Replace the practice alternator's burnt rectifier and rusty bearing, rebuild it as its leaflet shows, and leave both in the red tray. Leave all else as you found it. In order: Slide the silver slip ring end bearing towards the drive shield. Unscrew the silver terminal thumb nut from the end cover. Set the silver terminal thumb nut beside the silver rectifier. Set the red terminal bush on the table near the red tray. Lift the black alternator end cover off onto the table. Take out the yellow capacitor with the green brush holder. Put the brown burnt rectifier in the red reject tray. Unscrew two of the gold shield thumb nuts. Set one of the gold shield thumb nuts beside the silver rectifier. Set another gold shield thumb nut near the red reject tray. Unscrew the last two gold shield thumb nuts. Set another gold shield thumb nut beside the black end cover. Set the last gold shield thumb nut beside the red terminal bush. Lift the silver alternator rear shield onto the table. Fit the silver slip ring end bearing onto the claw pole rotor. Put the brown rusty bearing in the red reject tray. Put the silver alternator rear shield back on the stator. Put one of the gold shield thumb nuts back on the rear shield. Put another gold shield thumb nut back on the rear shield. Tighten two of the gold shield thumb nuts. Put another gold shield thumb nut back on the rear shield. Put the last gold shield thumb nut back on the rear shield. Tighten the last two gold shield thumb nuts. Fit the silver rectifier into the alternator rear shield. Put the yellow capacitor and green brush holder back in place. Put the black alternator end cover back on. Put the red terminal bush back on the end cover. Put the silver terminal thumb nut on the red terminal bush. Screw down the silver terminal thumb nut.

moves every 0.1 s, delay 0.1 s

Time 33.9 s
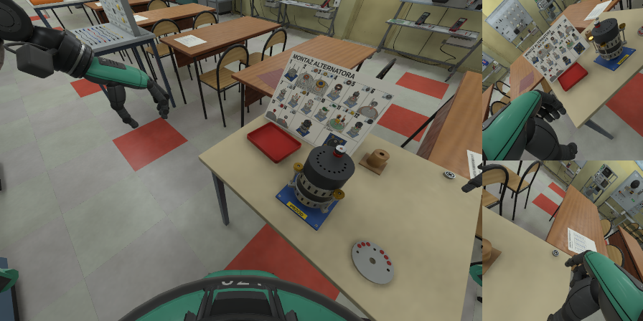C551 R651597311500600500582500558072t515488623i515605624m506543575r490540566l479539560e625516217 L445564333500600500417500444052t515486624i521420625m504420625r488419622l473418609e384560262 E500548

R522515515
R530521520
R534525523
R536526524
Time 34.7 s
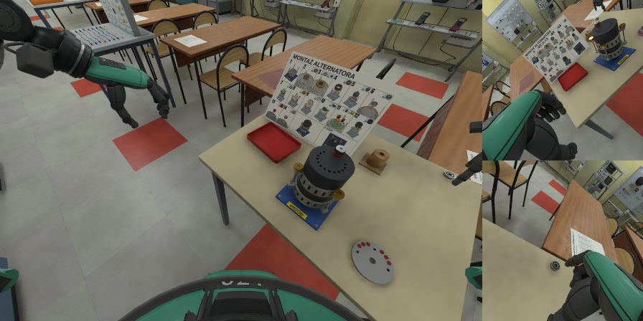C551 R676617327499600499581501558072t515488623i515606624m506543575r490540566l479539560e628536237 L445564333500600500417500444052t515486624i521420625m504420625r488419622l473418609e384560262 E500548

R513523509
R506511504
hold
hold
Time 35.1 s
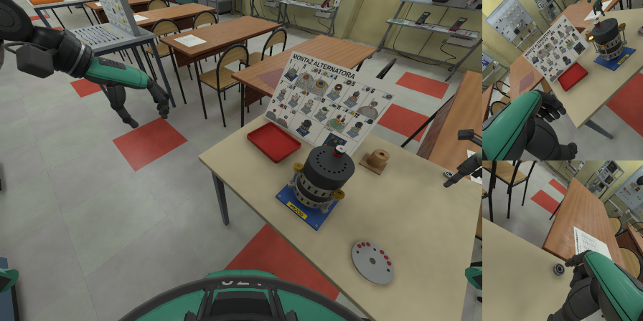C551 R680625330499600500582501558072t515488623i515606624m506543575r490540566l479539560e625545245 L445564333500600500417500444052t515486624i521420625m504420625r488419622l473418609e384560262 E500548

hold
hold
hold
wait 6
R502509500
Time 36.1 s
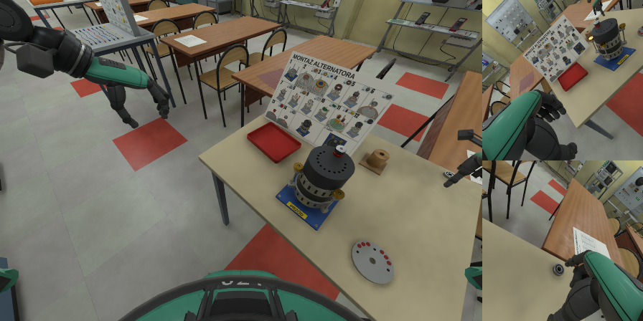C551 R680625331500600500582500558072t515488623i515605624m506543575r490540566l479539560e625545245 L445564333500600500417500444052t515486624i521420625m504420625r488419622l473418609e384560262 E500548

R503516501500501500500
R501516501
R501511501
R500509500
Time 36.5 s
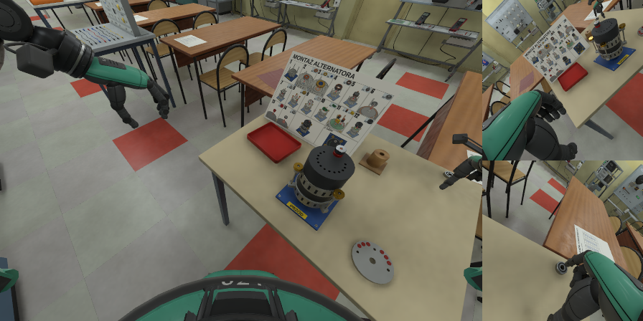C551 R681630331500600500582500557072t515488623i515606624m506543575r490540566l479539560e624548247 L445564333500600500417500444052t515486624i521420625m504420625r488419622l473418609e384560262 E500548

R500507499
R500507500
R500507500
R500504500
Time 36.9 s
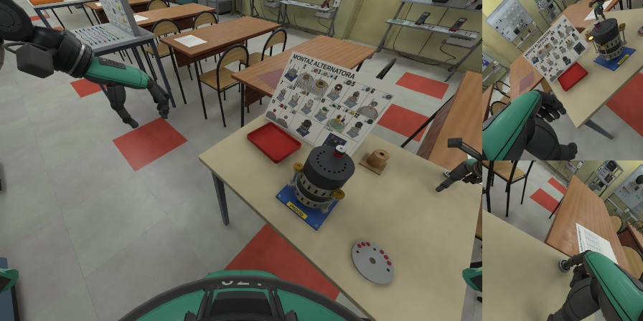C551 R681634331500600500582500557072t515488623i515605624m506543575r490540566l479539560e623551249 L445564333500600500417500444052t515486624i521420625m504420625r488419622l473418609e384560262 E500548

hold
hold
hold
Ri501498501
hold
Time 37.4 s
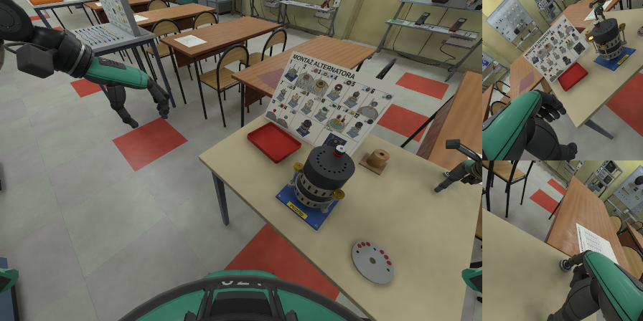C551 R681634331501600500582499557072t515488623i515607623m506543575r490540566l479539560e623551249 L445565333500600500417500444052t515486624i521420625m504420625r488419622l473418609e384560262 E500548

hold
R493502495
R485502490
R480501486
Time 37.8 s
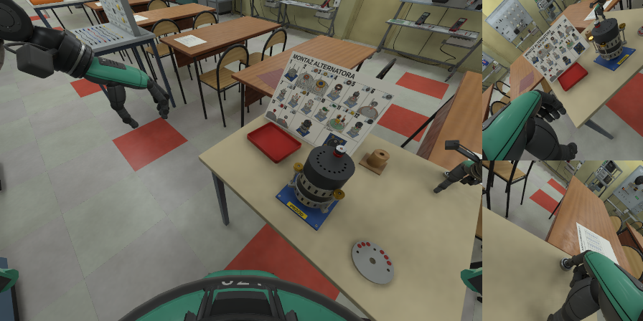C551 R679635330501600500582499557072t515488623i515606623m506543575r490540566l479539560e624550248 L445565333500600500417500444052t515486624i521420625m504420625r488419622l473418609e384560262 E500548

R477501484i500497501
R475501482
R474501482
R474501482
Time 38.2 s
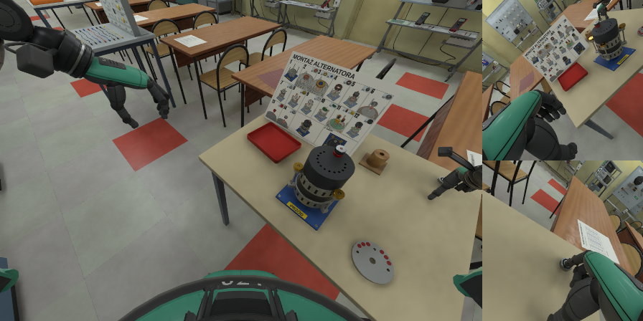C551 R670635323501600500582499557072t515488623i515606624m506543575r490540566l479539560e627543240 L445564333500600500417500444052t515486624i521420625m504420625r488419622l473418609e384560262 E500548

R474501482
R475501482
R476501483
R479501485
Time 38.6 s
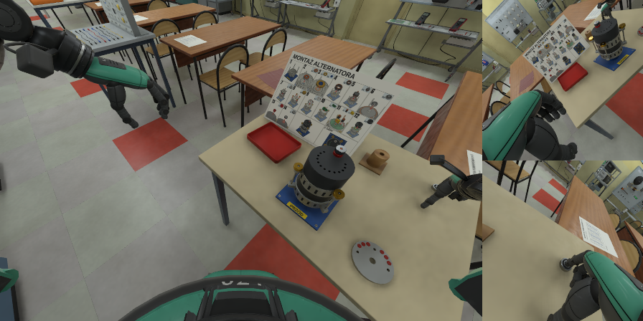C551 R659635315501600500582499557072t515488623i515605624m506543575r490540566l479539560e628536234 L445565333500600500417500444052t515486624i521420625m504420625r488419622l473418609e384560262 E500548

R483501488
R490501492
Ri500498500
hold
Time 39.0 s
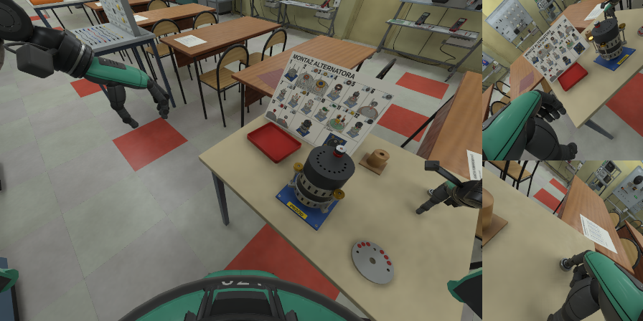C551 R653635311500600500582499557072t515488623i515606624m506543575r490540566l479539560e628532232 L445564333500600500417500444052t515486624i521420625m504420625r488419622l473418609e384560262 E500548

hold
R500501500
Ri500497501
Ri500495502
Ri500494502
Ri500492502
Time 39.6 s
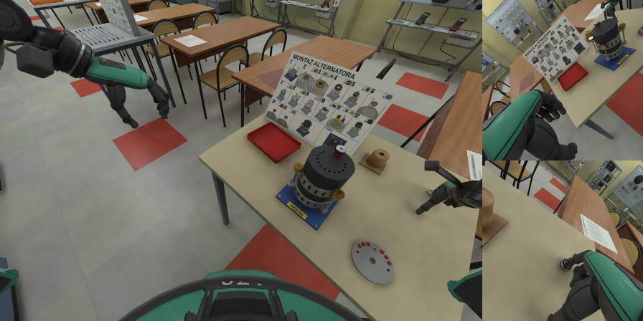C551 R653635311500600500582500557071t515488623i515605624m506543575r490540566l479539560e628532232 L445564333500600500417500444052t515486624i521420625m504420625r488419622l473418609e384560262 E500548

Ri500492502
hold
Ri500494502
hold
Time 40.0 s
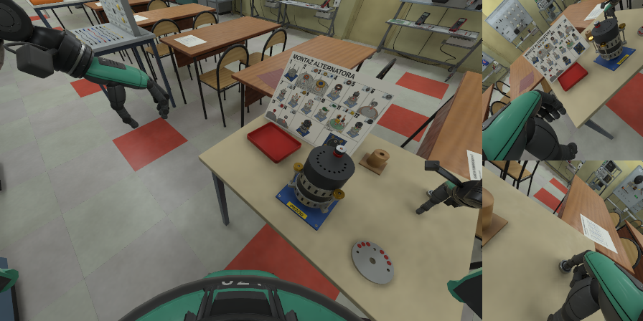C551 R653635311500600500582500557068t515488623i515599625m506543575r490540566l479539560e628532232 L445565333500600500417500444052t515486624i521420625m504420625r488419622l473418609e384560262 E500548

Ri501494501
Ri501495501
Ri501497500
R498502498
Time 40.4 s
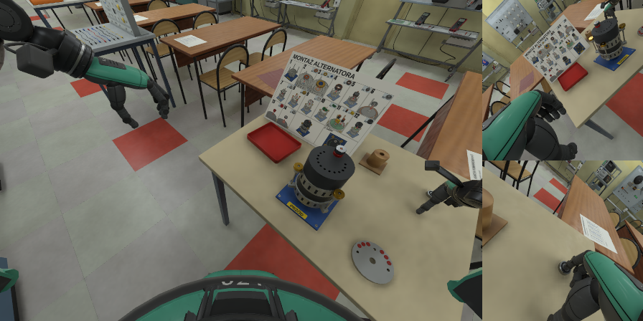C551 R653634311500600500582500557067t515488623i515596626m506543575r490540566l479539560e628531232 L445565333500600500417500444052t515486624i521420625m504420625r488419622l473418609e384560262 E500548

R492502494i500499500
R485502490
R480502486i500497501
R477502484
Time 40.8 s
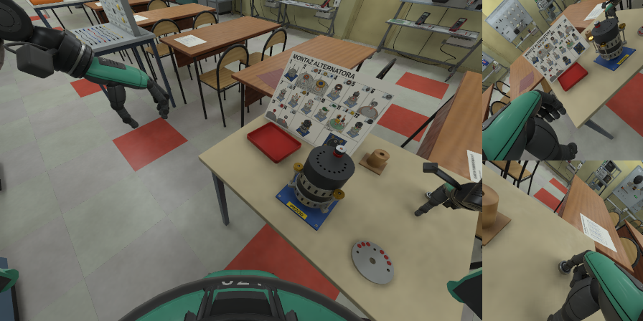C551 R650635309500600500582500557068t515488623i515597625m506543575r490540566l479539560e628530230 L445565333500600500417500444052t515486624i521420625m504420625r488419622l473418609e384560262 E500548

R475502483
R474502482
R474503481
R474503481e499497494
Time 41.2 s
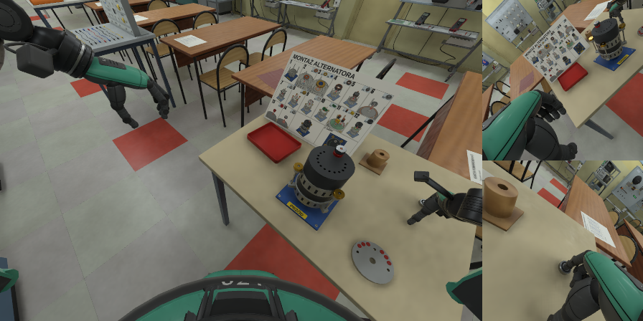C551 R640634302501600500582499557067t515488623i515597626m506543575r490540566l479539560e628526228 L445565333500600500417500444052t515486624i521420625m504420625r488419622l473418609e384560262 E500548

R474503482
R475503484
R479503485
R483503488
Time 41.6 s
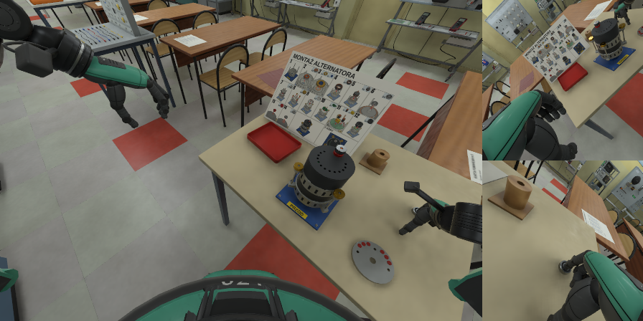C551 R629634295501600501582499557068t515488623i515598626m506543575r490540566l479539560e627524226 L445564333500600500417500444052t515486624i521420625m504420625r488419622l473418609e384560262 E500548

R490503493
Ri501496501
hold
hold
